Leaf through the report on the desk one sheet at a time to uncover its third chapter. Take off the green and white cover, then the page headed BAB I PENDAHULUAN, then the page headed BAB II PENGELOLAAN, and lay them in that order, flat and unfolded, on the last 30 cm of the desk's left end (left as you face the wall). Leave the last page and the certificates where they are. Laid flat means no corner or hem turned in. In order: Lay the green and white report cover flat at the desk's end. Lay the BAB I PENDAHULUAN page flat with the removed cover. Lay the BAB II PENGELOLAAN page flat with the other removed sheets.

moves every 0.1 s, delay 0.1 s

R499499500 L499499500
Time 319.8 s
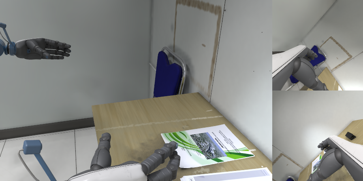C526 R502590365528512595596498472136t521485675i530648677m506649678r482650673l460647646e348594292 L405588531593520469470494405136t521515675i530352677m506351678r482350673l460353646e250629482

Ri499500500m500497500
Ri497500500m500473498r500485502l500497502
Ri494500500m501437479r501441491l502469509
Ri493500499m502423446r502416458l509424494
Rm503444439r503429424l511413455
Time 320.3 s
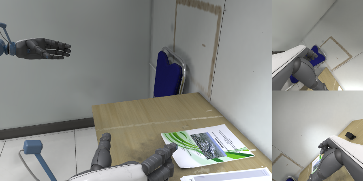C526 R502590365528512595596498472110t521484675i524647677m507585655r483590662l464610655e348594292 L405588531593520469470494405136t521515675i530352677m506351678r482350673l460353646e251629482

Rm502476456r501467433l506445432
Rm501495483r501494464l502484451
Rm500498491l501501481
Ri499501500m500500493r501500498l501501494
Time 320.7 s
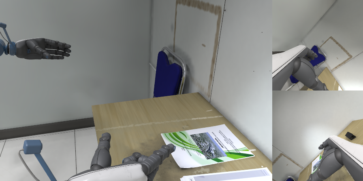C526 R502590365528512595596498472097t521484675i522643678m509562611r485557595l469554590e348594292 L405588531593520469470494405136t521515675i530352677m506351678r482350673l460353646e251629482

R499498501499500500500t500503501i499498500r501500499l501501495
R500498502498500500500t500507501i500497500l500501496
R503498505496500500500t500510501i500495500
R505498507494499500500t500503501i500495501m500500499r500500499l500500498
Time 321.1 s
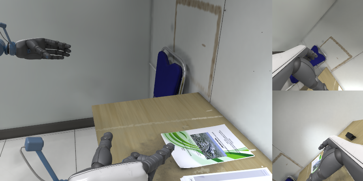C526 R503590366528516595596497472088t522491677i521640678m509562605r486557594l470555585e350591288 L405588531593520469470494405136t521515675i530352677m506351678r482350673l460353646e251629482

R506497510493499500500t500505502i500491502m500500496r500500496l501500496e518476475
R507497512491499500500t499500500i500501500m500500501r499500500l501500500e521478477
R509497515489499500500t500505500i500499500m500500501r500501500l501500500e523489485
R510497517488499500500t500507500i500497500m500500497r500501497l500501498e522507499 L498499500
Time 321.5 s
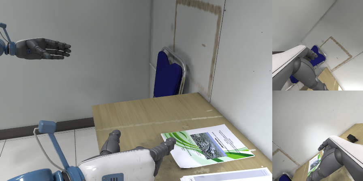C526 R506590371526528592596493474083t521495678i521636679m509562605r486557593l470555584e359583280 L405588531593520469470494405136t521515675i530352677m506351678r482350673l460353646e251629482

R512497519487499500500r500500496l501500496e523523510
R514498521485500501500t500497499i500504499m500500501r500500502l500500502e530527513
R516499524482500501500t500495499r500500503l500500503e539524511
R518500525481499500500m500500504r500500503l500500503e546518508
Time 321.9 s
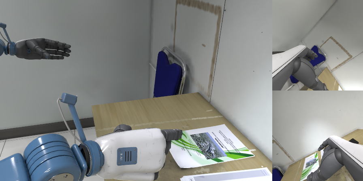C526 R513591380525548584597489478082t521496677i521637678m509562604r486557593l470556584e373593284 L405588531593520469470494405136t521515675i530352677m506351678r482350673l460353646e250629482

R518500526481498500500r500500501
R517501526481498501500
R517502526481499501500
R516503527481499500500
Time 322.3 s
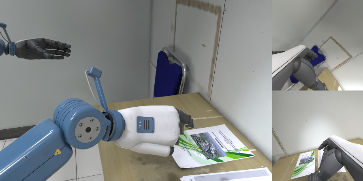C526 R521594391522569568597484484084t521495677i521638678m509562605r486557593l470556584e396596286 L405588531593520469470494405136t521515675i530352677m506351678r482350673l460353646e250629482

R516503528480499500500
R516505528480498500500e567481504
R516506527481498501500e568475505
R516507527481498501500e567472509
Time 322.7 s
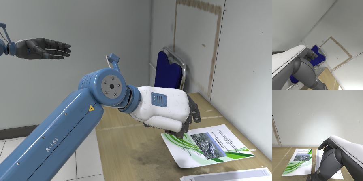C526 R527597401521584549598481490084t521495677i521638678m509562605r486557593l470556584e417592288 L405588531593520469470494405136t521515675i530352677m506351678r482350673l460353646e250629481

R516507527481498500500e568468513
R515509527481498500500e567463516
R514510526482499501500e565459520
R514509524483499501500e562455523
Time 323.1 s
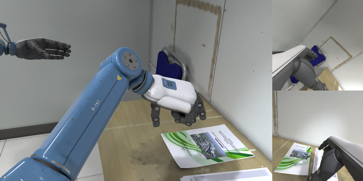C526 R535603413520596521598480499084t521495677i521638678m509562605r486557593l470556584e452574296 L405588531593520469470494405136t521515675i530352677m506351678r482350673l460353646e250629481

R512509522484498500500e555454524
R508507516488498500500e541462521
R505504510493499500500e527471515
R502503508495499501500e521477514
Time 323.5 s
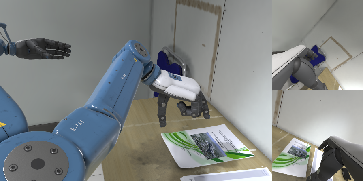C526 R540607419520598502598480504084t521495677i521638678m509562605r486557593l470556584e471557305 L405588531593520469470494405136t521515675i530352677m506351678r482350673l460353646e250629481

R503503508495499501500e519481515
R504504508494499500500e516492517
R504505508494499500500e511505517
R505505509493499500500e508518521
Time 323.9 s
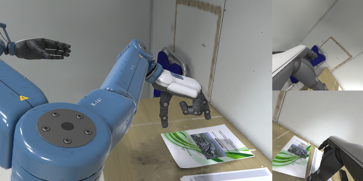C526 R542610422519598493598481507084t521495677i521638678m509562605r486557593l470556584e477553312 L405588531593520469470494405136t521515675i530352677m506351678r482350673l460353646e250629481

R505505510493499500500e505528524
R504507511493499500500e502535526
R504507511492499500500e502533527
R506509514490499500500e501538535
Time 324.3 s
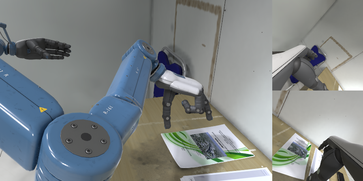C526 R545613426519597482598483510084t521495677i521638678m509562605r486557593l470556584e479565322 L405588531593520469470494405136t521515675i530352677m506351678r482350673l460353646e250629481

R509515518486499500500e501544547
R510521521483499500500e503538553
R511522522482498500500
R511523521482498500500
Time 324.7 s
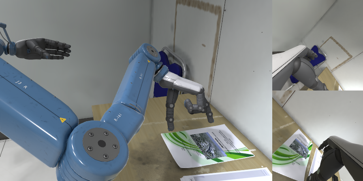C526 R550621433518590460598487515084t521495677i521638678m509562605r486557594l470556584e480580343 L405588531593520469470494405136t521515675i530352677m506351678r482350673l460353646e250629481

R509525519482498499500
R508526517482498499500
R507527515482498499500
R505526512484498500500
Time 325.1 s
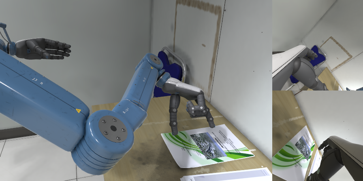C526 R554632440519575437598493520084t521495677i521638678m509562605r486557594l470556584e481586364 L405588531593520469470494405136t521515675i530352677m506351678r482350673l460353646e250629481

R503525509486498500500
R503522506487498499500
R501520504489498499500
R500517503491498500500
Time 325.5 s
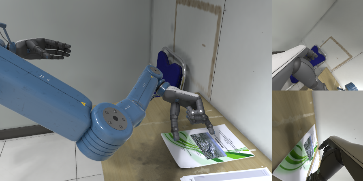C526 R556641442520561423597497523084t521495677i521638678m509562605r486557594l470556584e479589376 L405588531593520469470494405136t521515675i530352677m506351678r482350673l460353646e250629481

R500514501493498500500
R499510500495499500500
R499507499497499499500
R498504500498499499500
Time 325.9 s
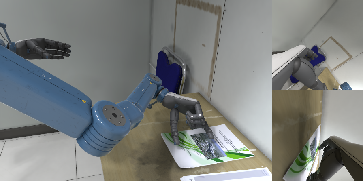C526 R556646443521554418597500524084t521495677i521638678m509562605r486557594l470556584e478591381 L405588531593520469470494405136t521515675i530352677m506351678r482350673l460353646e250629481

hold
hold
hold
hold
hold
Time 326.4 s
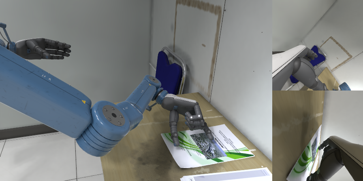C526 R556647443522553418597499525084t521495677i521638678m509562605r486557594l470556584e478591381 L405588531593520469470494405136t521515675i530352677m506351678r482350673l460353646e250629481

hold
R498497499
hold
R498497500
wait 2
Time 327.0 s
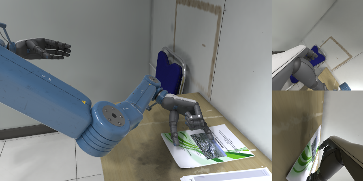C526 R556646442522553418597499525084t521495677i521638678m509562605r486557594l470556584e478591381 L405588531593520469470494405136t521515675i530352677m506351678r482350673l460353646e250629481

hold
R499500500
R499503499
R499504499
R499503500
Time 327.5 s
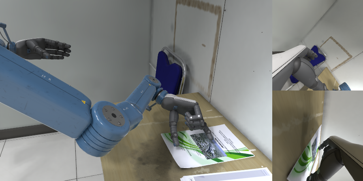C526 R556648442521553418597500525084t521495677i521638678m509562605r486557594l470556584e477592381 L405588531593520469470494405136t521515675i530352677m506351678r482350673l460353646e250629481

R499503500
R499503499
R499503499
R499503500
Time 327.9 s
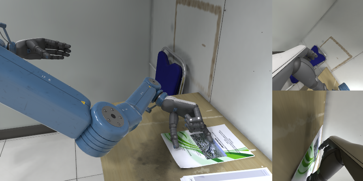C526 R556650442521553418597500525084t521495677i521638678m509562605r486557594l470556584e477592381 L405588531593520469470494405136t521515675i530352677m506351678r482350673l460353646e250629481

R498504500
R498504500
R499504500
R499497499
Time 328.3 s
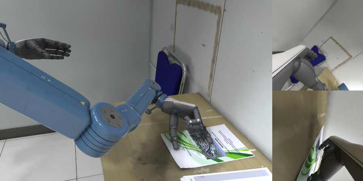C526 R556651443521553418597500525084t518495677i520638678m509562605r486557594l470556584e476593382 L405588531593520469470494405136t521515675i530352677m506351678r482350673l460353646e250629481

Rt504500500
Rt504500500
Rt502500500
hold
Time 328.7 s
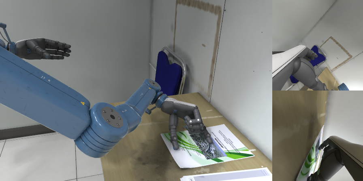C526 R556651442521553418597500525084t521495676i521638678m509562605r486557594l470556584e476593382 L405588531593520469470494405136t521515675i530352677m506351678r482350673l460353646e250629481

hold
R499499500t502500500
R499500500
Rt503500500
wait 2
R499500500500500500500
R499500500500500501500t504501501
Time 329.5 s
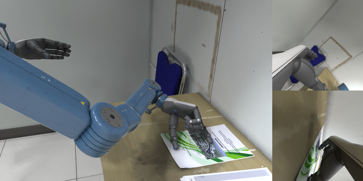C526 R556651443521553418597500525084t520494676i521638678m509562605r486557594l470556584e476593382 L405588531593520469470494405136t521515675i530352677m506351678r482350673l460353646e250629481

hold
Rt504501501
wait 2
Rt502502500i501497500
R498500499501500500500t501506500i501493500
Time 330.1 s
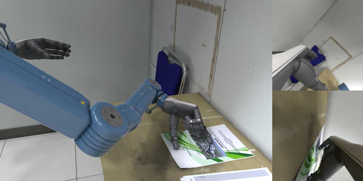C526 R556651443521553418597501525084t521495677i520638678m509562605r486557594l470556584e476593382 L405588531593520469470494405136t521515675i530352677m506351678r482350673l460353646e250629481

Rt501509500i501490500
R499500499501500500500t501512500i501488500
Rt501511500i501487500
R499499499t502511500i501487501
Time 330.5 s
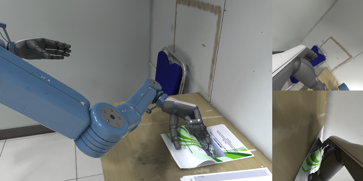C526 R556651443521554418597501525068t520505677i521627677m509562605r486557594l470556584e476593382 L405588531593520469470494405136t521515675i530352677m506351678r482350673l460353646e250629481

R499499500501500500500t502511500i501487501
R500499500t502511500i501487500
Rt501511500i500488500
R500499499501500501500t501511500i500489500
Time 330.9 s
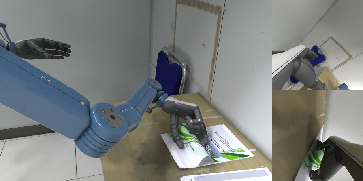C526 R556651443521555419597500525050t520516676i521613678m509562605r486557594l470556584e476593381 L405588531593520469470494405136t521515675i530352677m506351678r482350673l460353646e250629481

Rt501510500i500489500
Rt501510500i501494500
R499499500501500500500t501510500i501494500
R500499500t501499500i501498500
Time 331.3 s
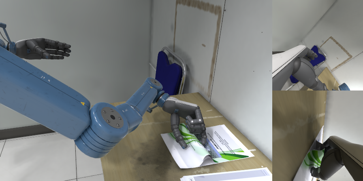C526 R557651443520556420597501525035t520527677i521606678m509562605r486557594l470556584e477592381 L405588531593520469470494405136t521515675i530352677m506351678r482350673l460353646e250629481

R500499500501500500500t501501499i501493499m500500499r500500499l500500499
R500499500t501505499i501488498m500500495r500500496l501500496
hold
R500499500501500501500i501492499m500500495r500500496l501501496
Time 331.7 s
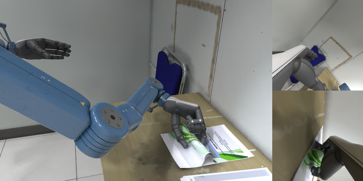C526 R557651443520556420597500525028t520531676i521598677m509561601r486557590l470556581e477592381 L405588531593520469470494405136t521515675i530352677m506351678r482350673l460353646e250629481

Rt502504500i501495500m500500496r500500496l501501496
R499498499501500500500t501504500i501495500m500500496r500500496
R498498499501500500500t501504500i501495500m500500496r500501496l500501497
Ri500495500m500500496r499501496l500501497
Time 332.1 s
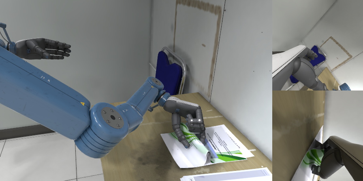C526 R557651443520558421597501525022t521534676i522595677m509561595r486557586l470557577e477592380 L405588531593520469470494405136t521515675i530352677m506351678r482350673l460353646e250629481

R499498500502500500500t500497501i499502501m500501497
R499497500502500501500t500498501i499501501m500501502r499501501l500500501
R499497499503500501500m500500506r500500505l501499504
R499497499503500501500t500501500i500498500m500500508r500500506l501499506
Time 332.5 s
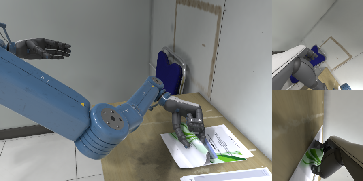C526 R557651443519560423597501525025t521533677i521596678m509562596r486558585l469557577e477592379 L405588531593520469470494405136t521515675i530352677m506351678r482350673l460353646e250629481

R499496499504500501500t500502500m500500506r500500505l501499505
R499496499505500501500m500500504r500500503
R499496498506501501500m500500503r500500502l500499502
R499495498507500501500i500498500
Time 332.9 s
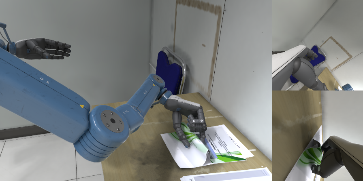C526 R557650443518566427597501525022t521534677i521595678m509561602r486558591l470556582e477592375 L405588531593520469470494405136t521515675i530352677m506351678r482350673l460353646e250629481

R500495499505500501500t500501500r500500501
hold
Rt500502500i500498500
hold
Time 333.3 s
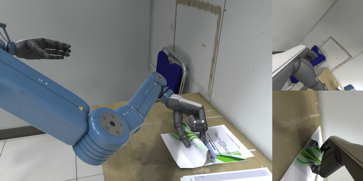C526 R558649443517569430597501525021t521535677i522594679m509561603r486557592l470555583e478591373 L405588531593520469470494405136t521515675i530352677m506351678r482350673l460353646e250629481

R498498500i500497500
R498497500501500500500t500502499i500497499
R499494499504500501500
R500489498506500501500t500502500
